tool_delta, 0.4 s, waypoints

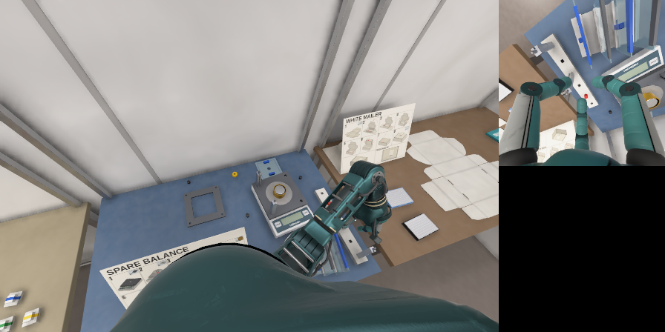R 361 662 239, -1 100 0, -73 -1 68, 38, tips 0 -27 152, 24 14 152, -24 14 152. Base. Camera 875, 0 81 59, 100 0 0

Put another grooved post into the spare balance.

R493404515501499527501t500500500i500500500m500500500 B500500500
